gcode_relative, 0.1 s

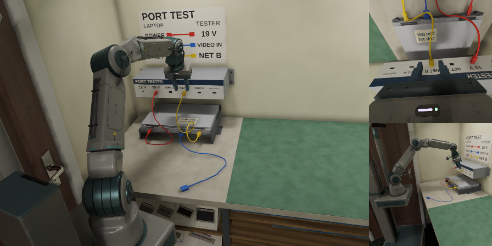R 719 129 247, 33 9 -94, -25 97 1, 41. Camera -371 -529 781, 74 45 -49, 47 -88 -9

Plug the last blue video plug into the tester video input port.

G91 G1 X-18.6 Y-9.0 Z-2.1 A0.0 B-0.1 C5.2 S40.8
